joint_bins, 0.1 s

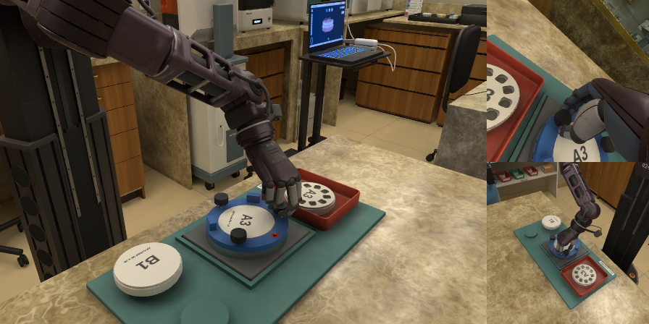R joints 84 31 -119 95 42 -68 114, 544 -145 63, -2 1 -100, 88 -48 -2, 15, tips 7 25 104, 19 53 105, 6 51 105, -9 34 54, -18 33 49. Torso joints 776. Base. Camera 699 -678 427, -34 82 -45, 92 39 0

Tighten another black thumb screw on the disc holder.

128 125 127 126 132 123 134 0 128 129 128 128 127 128 128 127 128 128 128 128 128 129 127 128 128 128 128
